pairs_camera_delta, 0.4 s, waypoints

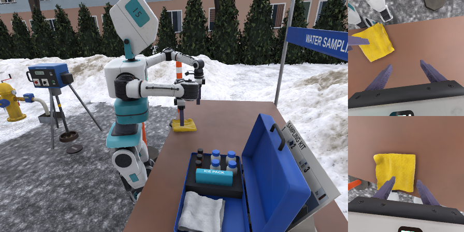R 53 35 1364, 5 90 43, -1 43 -90, 76. L 181 -115 1493, 5 91 41, 17 -42 89, 100. Base. Camera 667, -5 -91 -42

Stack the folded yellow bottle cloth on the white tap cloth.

R: position x=+16 y=+24 z=-4 rotation rx=-0.2 ry=+0.1 rz=+0.0 | L: position x=+5 y=-33 z=+38 rotation rx=+0.4 ry=+2.2 rz=+1.0 | base forward=+0 left=+0 turn_left=+0.1
